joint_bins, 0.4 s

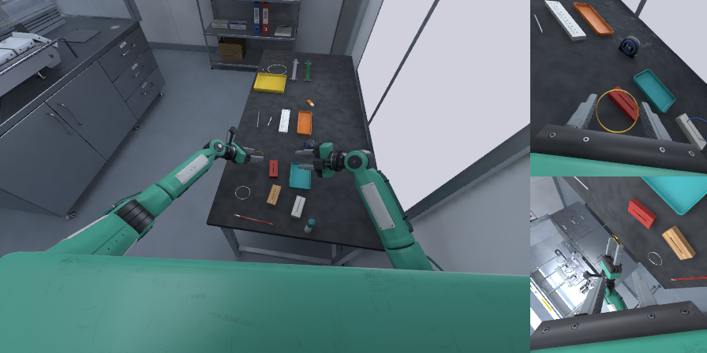R joints 14 22 -18 105 63 -62 72, 596 -107 241, 42 75 -51, -56 -23 -79, 44. L joints 37 21 -46 64 -93 41 -45, 720 72 114, 39 -74 -55, -78 -58 24, 68. Torso joints 798. Camera 127 3 817, 56 2 -83, 4 -100 0

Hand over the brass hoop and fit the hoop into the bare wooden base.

144 123 105 117 115 132 91 102 117 124 145 136 175 163 84 137 128
